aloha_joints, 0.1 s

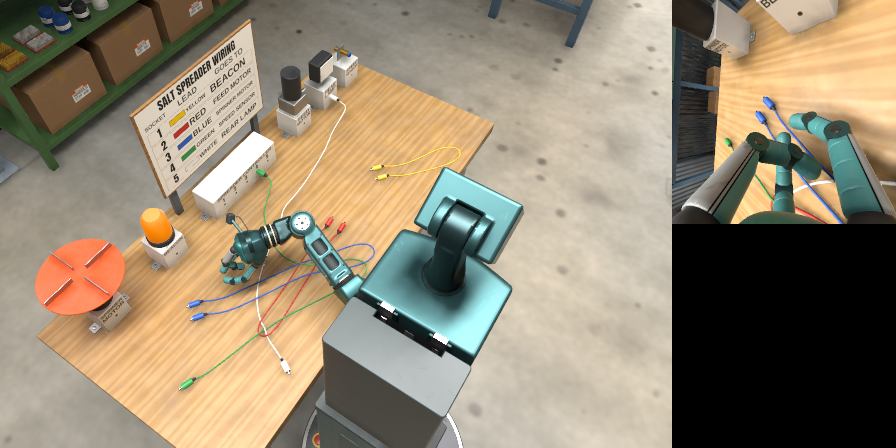R joints -75 25 89 80 -73 115, 8 539 66, -61 42 -67, 56 -37 -74, 25, tips 0 29 106, 14 8 152, -14 8 152. Torso joints 575. Base. Camera -414 -94 1320, 47 31 -83, 56 -83 0
[-1.313, 0.435, 1.551, 1.393, -1.278, 2.012, 0.17, 0.000, 0.029, 0.106, 0.014, 0.008, 0.152, -0.014, 0.008, 0.152, 0.575, 0.000, 0.000, 0.000]

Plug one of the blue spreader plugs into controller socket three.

[-1.308, 0.436, 1.547, 1.398, -1.282, 2.009, 0.17, 0.000, 0.029, 0.107, 0.014, 0.008, 0.152, -0.015, 0.009, 0.152, 0.575, -0.026, 0.000, -0.001]
